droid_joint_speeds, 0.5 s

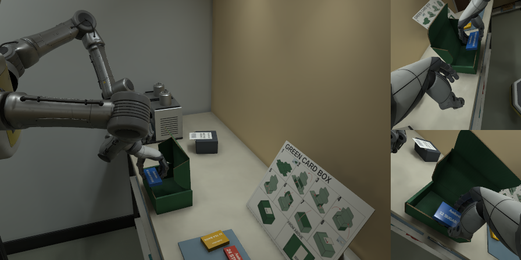R joints 84 38 -117 120 25 -68 125, 561 -45 940, 0 0 -100, 100 5 0, 45, tips 13 19 134, 25 80 136, 7 81 135, -11 81 131. L joints 99 62 -137 119 27 -10 78, 545 191 984, -17 4 -99, -67 73 14, 52, tips 13 -17 134, 25 -85 135, 6 -85 135, -12 -85 132. Torso joints 839. Base. Camera 377 -1119 1651, 29 85 -43, 95 -32 -1

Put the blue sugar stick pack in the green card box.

[0.01, -0.10, 0.06, -0.19, 0.11, 0.08, -0.08, 0.70, 0.000, 0.000, 0.000, 0.000, 0.000, 0.000, 0.000, 0.000, 0.000, 0.000, 0.000, 0.000, -0.01, 0.00, 0.01, 0.00, -0.01, 0.00, 0.00, 0.50, 0.000, 0.000, 0.000, 0.000, 0.000, 0.000, 0.000, 0.000, 0.000, 0.000, 0.000, 0.000, 0.002, 0.000, 0.000, 0.000]
